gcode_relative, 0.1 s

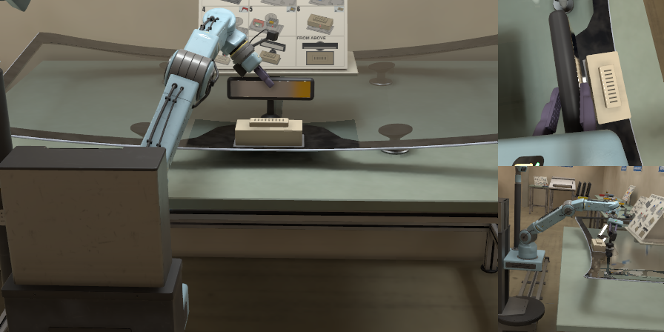R 655 -274 1035, -15 -67 -72, -98 1 20, 27. Base. Camera -1383 -354 1632, 92 6 -38, 6 -100 -1

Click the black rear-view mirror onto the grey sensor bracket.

G91 G1 X-0.2 Y-0.2 Z-1.7 A0.2 B0.0 C-0.2 S18.2
